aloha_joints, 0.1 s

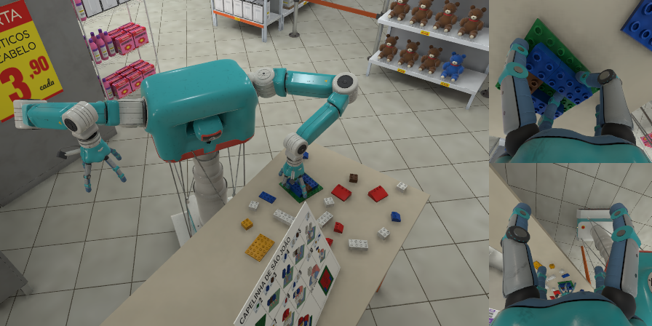R joints 127 102 -92 117 122 -105 -93, 327 -394 325, 0 0 -100, -70 71 1, 126, tips 0 -73 123, 72 0 123, 0 72 123, -72 0 123. L joints 84 71 -95 129 -100 66 0, 360 260 20, 2 0 -100, 24 -97 1, 25, tips 0 19 121, 75 0 122, 0 -20 121, -76 0 122. Torso joints 345. Base. Camera 1241 -261 1137, -67 24 -70, 37 93 -3
[1.469, 1.244, -1.660, 2.249, -1.737, 1.160, -0.001, 0.20, 0.000, 0.019, 0.121, 0.075, 0.000, 0.122, 0.000, -0.020, 0.121, -0.076, 0.000, 0.122, 2.209, 1.787, -1.601, 2.036, 2.130, -1.833, -1.622, 1.00, 0.000, -0.073, 0.123, 0.072, 0.000, 0.123, 0.000, 0.072, 0.123, -0.072, 0.000, 0.123, 0.345, 0.000, 0.000, 0.000]

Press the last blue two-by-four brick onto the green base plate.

[1.472, 1.245, -1.657, 2.254, -1.733, 1.165, 0.002, 0.21, 0.000, 0.020, 0.121, 0.075, 0.000, 0.122, 0.000, -0.021, 0.121, -0.075, 0.000, 0.122, 2.210, 1.787, -1.600, 2.035, 2.130, -1.835, -1.621, 1.00, 0.000, -0.073, 0.123, 0.072, 0.000, 0.123, 0.000, 0.072, 0.123, -0.072, 0.000, 0.123, 0.345, 0.000, 0.000, 0.000]
